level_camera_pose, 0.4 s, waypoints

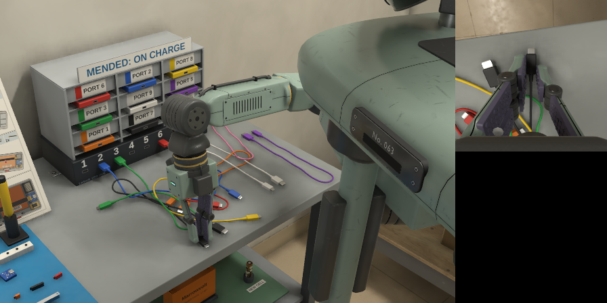R -40 716 869, 10 98 -15, -82 0 -57, 12. Base. Camera 737, 1 52 85, 100 -2 0
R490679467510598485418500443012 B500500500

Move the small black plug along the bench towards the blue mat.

R483674464508598484409501459000
